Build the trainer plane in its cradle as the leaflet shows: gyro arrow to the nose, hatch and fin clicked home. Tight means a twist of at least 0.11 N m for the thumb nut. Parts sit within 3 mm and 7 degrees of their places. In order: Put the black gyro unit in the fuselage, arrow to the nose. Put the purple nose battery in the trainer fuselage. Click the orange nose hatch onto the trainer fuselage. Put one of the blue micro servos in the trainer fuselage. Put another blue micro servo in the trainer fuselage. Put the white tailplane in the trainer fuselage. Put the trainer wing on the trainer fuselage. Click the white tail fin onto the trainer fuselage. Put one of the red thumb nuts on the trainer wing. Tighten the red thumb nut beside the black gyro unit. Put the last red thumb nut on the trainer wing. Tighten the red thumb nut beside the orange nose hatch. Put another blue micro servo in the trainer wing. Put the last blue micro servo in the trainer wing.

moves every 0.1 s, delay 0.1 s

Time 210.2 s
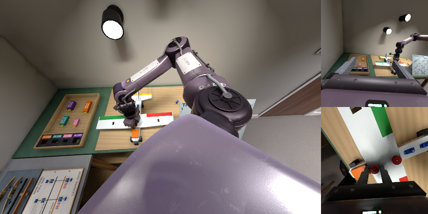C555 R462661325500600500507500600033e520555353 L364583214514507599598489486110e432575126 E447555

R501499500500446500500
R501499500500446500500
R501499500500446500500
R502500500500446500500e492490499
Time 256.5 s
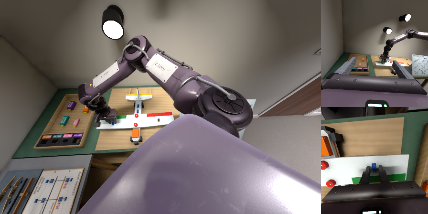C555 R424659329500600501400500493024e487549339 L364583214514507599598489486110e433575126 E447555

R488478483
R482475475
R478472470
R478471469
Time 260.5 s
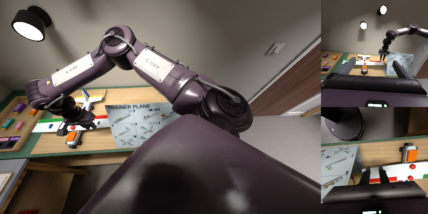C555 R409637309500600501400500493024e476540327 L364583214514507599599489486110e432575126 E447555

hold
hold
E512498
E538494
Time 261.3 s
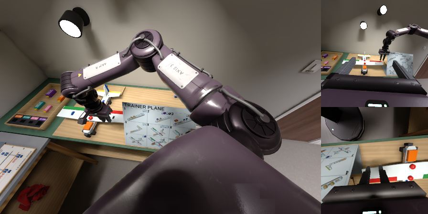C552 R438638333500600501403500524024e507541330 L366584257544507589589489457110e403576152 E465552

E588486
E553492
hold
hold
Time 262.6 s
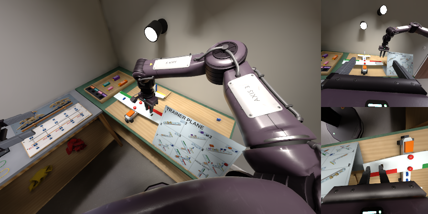C549 R487630358497600497427500569030e549537320 L385585304574507567567489427110e382577193 E486549

R540491533497512503500
R544497528497512503500
R546501524497512503500
R548504519498511503500
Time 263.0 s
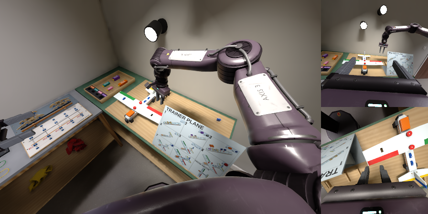C549 R505628371492599493441501581030e558538320 L384585304574507567567489427110e381577192 E486549

R550507515498511504500
R550509512498512504500
R551511510499512503500
R550512507499512503500
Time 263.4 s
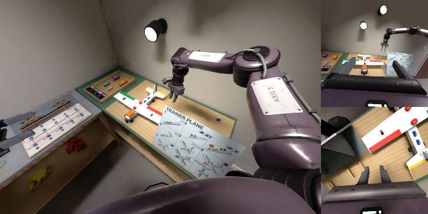C549 R527632378485599493456500590030e572541319 L384585304574507567567489427110e381577192 E486549

R551513505499512503500
R551514503499511504500
R550515501499511504500
R550516499499512503500
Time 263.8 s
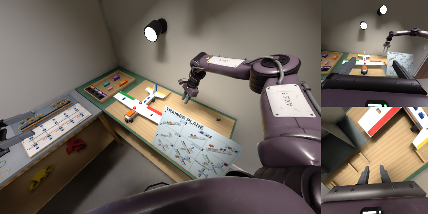C549 R549638380478597494473500596030e586545315 L384585304574507567567489427110e381577192 E486549

R550516499499512503500
R550517497499511504500
R550517496500511504500
R549518494500512503500
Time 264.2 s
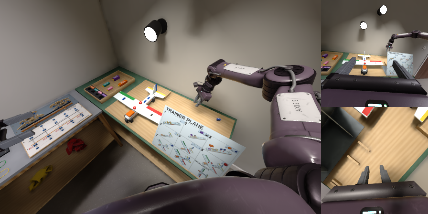C549 R571646379472596497490500600030e596551310 L384585304574507567567489427110e381577192 E486549

R548518494500512503500
R548518493500511503500
R548519492501511503500
R547520491501512503500
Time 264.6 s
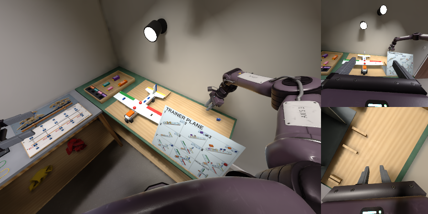C549 R592655377467595502508500600030e603556305 L384585304574507567567489427110e381577192 E486549

R547521490501512503500
R546522490501512503500
R543522490501511503500
R533520491501509503500
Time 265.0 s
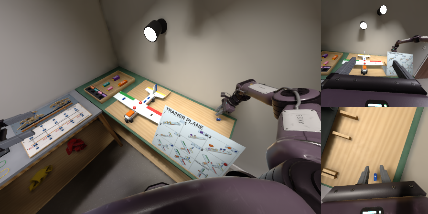C549 R612665373464593509526500597030e605564302 L384585304574507567567489427110e380577193 E486549

R521517493501507502500
R510509496
R503502499500501500500
hold
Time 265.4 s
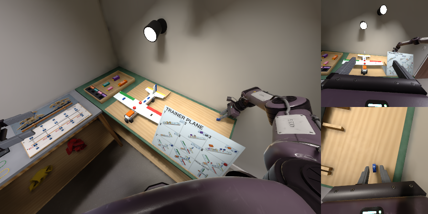C549 R618669371462592512532501595030e604570302 L384585304574507567567489427110e380577193 E486549

R499499499
hold
hold
hold
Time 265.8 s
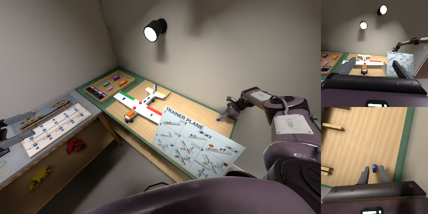C549 R618669371463592512532501595030e604570302 L384585304574507567567489427110e380577193 E486549

hold
R499499498
R498499498
hold
hold
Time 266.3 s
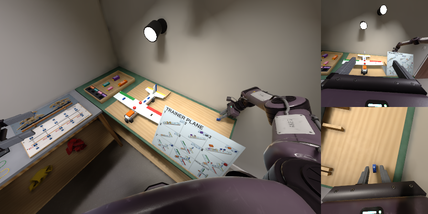C549 R617669371463592512532500595030e604569301 L384585304574507567567489427110e380577193 E486549

hold
R498505498
R497512497
R497515498
R499515498
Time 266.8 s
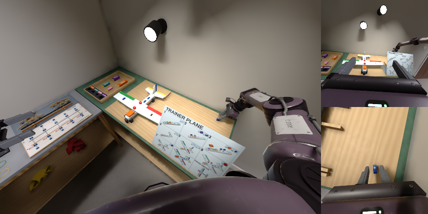C549 R617673371463592512532501595030e602573302 L384585304574507567567489427110e380577193 E486549

R499513499
R499509499
R500504499501500499500
hold
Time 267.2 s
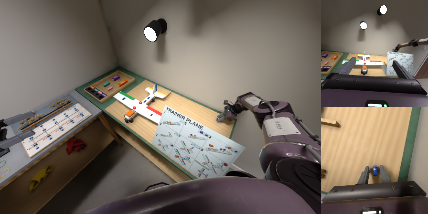C549 R616678371463592512532500595030e600577302 L384585304574507567567489427110e380577192 E486549

hold
hold
hold
R500499498500500500470
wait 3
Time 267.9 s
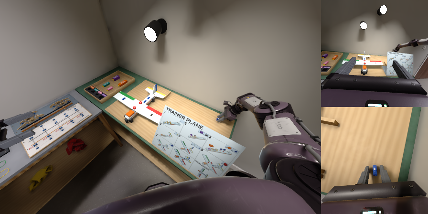C549 R617679371463592513532500595030e600576302 L384585304574507567567489427110e380577192 E486549

hold
hold
R499499499
hold
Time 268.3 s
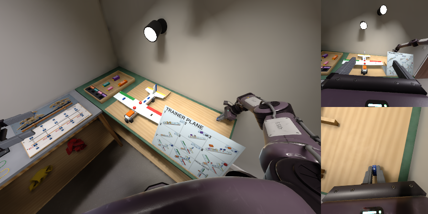C549 R617678371463592513532500595011e600576302 L384585304574507567567489427110e380577193 E486549

R500496499
R500490499
R499483499
R498476499
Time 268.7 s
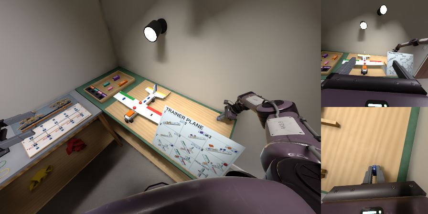C549 R616675371464592513532500595011e603573302 L384585304574507567567489427110e380577192 E486549

R494468501499504499500
R487460505498509497500
R479457509498513495500
R473459512497515494500
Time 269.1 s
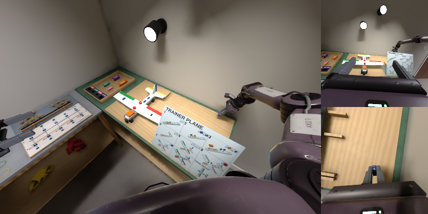C549 R611659374469594515544500590011e611560296 L384585304574507567567489427110e380577192 E486549

R469464513496516494500
R465469515496516495500
R461473515496516495500
R459476515496516495500
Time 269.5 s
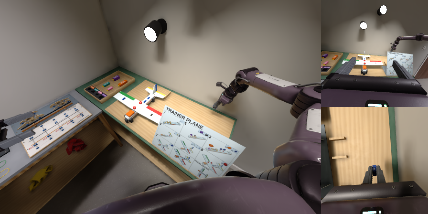C549 R596645381482597516564500577011e610554298 L384585304574507567567489427110e380577193 E486549

R458478514496516496500
R456481514497516497500
R455484513497516497500
R454487512497516498500
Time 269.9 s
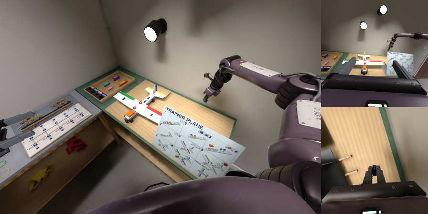C549 R577636387491599514581500559011e600552307 L384585304574507567567489427110e381577192 E486549

R453489511498516499500
R452491509498516499500e463496521
R452493507499517499500e461492519
R451495507500517500500e459492516 Le499499502
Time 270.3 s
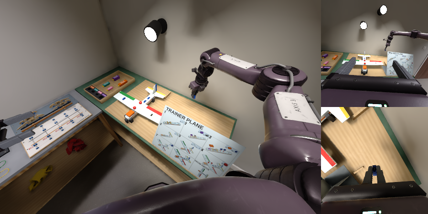C549 R558633391495599512592500540011e589551314 L384585304574507567567489427110e381577192 E486549

R450499505501516501500e460498513
R451501503501516500500e460504511 Le499503502
R451501501502517500500
R452505499503517501500
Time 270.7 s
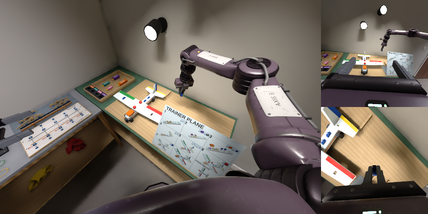C549 R533632394499599515599499512011e570549320 L384584304574507567567490427110e381577192 E486549

R453510495503516501500
R453510493504516500500
R454513490505517500500
R456515487506517500500
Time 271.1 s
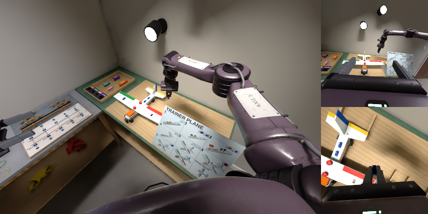C549 R512638392503598520599499487011e555554322 L384585304574507567567489427110e381577192 E486549

R460517483506516499500
R463519479506516499500
R467522476506517498500
R471523473506517497500
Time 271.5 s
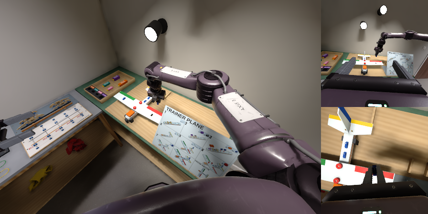C549 R494646383511596527593500462011e542560320 L384585304574507567567489427110e381577192 E486549

R477522473506515497500
R485520475505513498500
R492515479504510498500
R496510485503507498500
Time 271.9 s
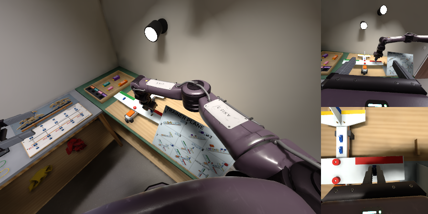C549 R486655373521593531583500444011e533567317 L385585304574507567567489427110e382578192 E486549

R499506492501504499500
R501504496500502500500
R502503498
hold
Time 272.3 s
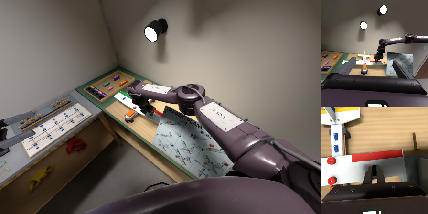C549 R486658371523592531581499441011e530568315 L385585304574507567567489427110e382578192 E486549

hold
R501499499
hold
hold
hold
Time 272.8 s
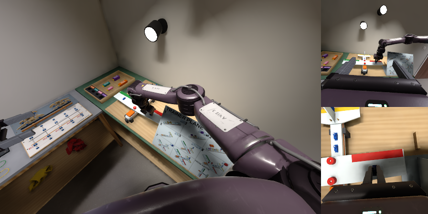C549 R486658371523592531581499441011e530568315 L385585304574507567567489427110e382578192 E486549

hold
hold
R504499498
hold
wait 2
